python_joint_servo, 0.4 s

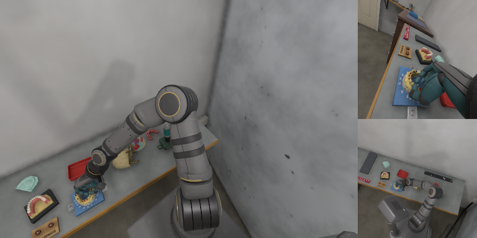R joints 33 42 60 124 -10 11 -30, 373 246 41, -21 13 -97, 54 84 0, 0, tips 15 29 90, 16 45 92, 5 36 57. Torso joints 538. Base. Head -39 48. Camera 1 109 689, 52 -43 -74, -63 -78 0
arm.servo_j([0.567, 0.740, 1.055, 2.166, -0.180, 0.190, -0.517])
arm.gripper.move(0.000)
arm.move_thumb(0.015, 0.029, 0.090)
arm.move_index(0.016, 0.045, 0.092)
arm.move_middle(0.005, 0.036, 0.057)
torso.move(0.538)
base.move(0.000, 0.000, 0.000)
head.move(-0.682, 0.830)

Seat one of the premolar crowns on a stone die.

arm.servo_j([0.562, 0.747, 1.046, 2.168, -0.184, 0.182, -0.520])
arm.move_thumb(0.015, 0.033, 0.089)
arm.move_index(0.017, 0.042, 0.090)
arm.move_middle(0.005, 0.037, 0.056)
